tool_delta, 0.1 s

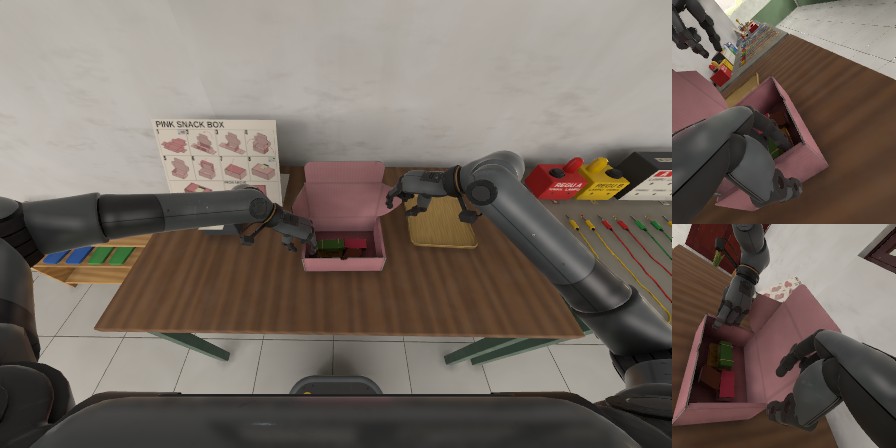R 167 435 402, -16 97 17, -83 -22 50, 19, tips 17 22 123, 26 71 125, 6 44 75, -13 40 67. L -97 575 364, 3 100 0, -100 3 -5, 21, tips 17 -21 124, 26 -72 125, 6 -44 75, -13 -40 67. Base. Head 0 52. Camera 1428, 0 78 62, 100 0 0

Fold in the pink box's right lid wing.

R489505496498503481500t500500500i500500500m500500500r500500500 L500500505500500500501t500500500i500500500m500500501r500500500 B500500500
